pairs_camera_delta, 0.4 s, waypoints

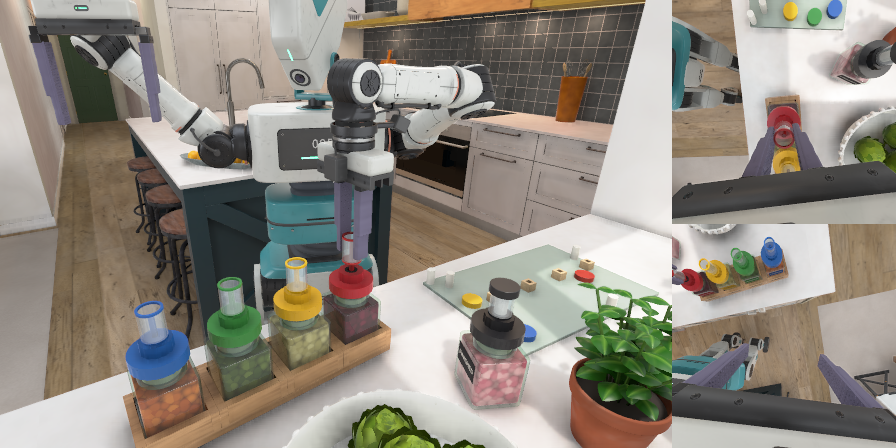R -366 -176 652, 0 92 39, -98 7 -17, 128. L 27 38 668, 0 92 39, 61 31 -73, 32. Base. Camera 500, 0 -92 -39

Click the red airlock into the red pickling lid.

R: position x=+0 y=+0 z=+0 | L: position x=+0 y=+3 z=+1 rotation rx=+0.0 ry=-0.1 rz=+0.0 grip=-9 | base forward=+0 left=+0 turn_left=+0.0
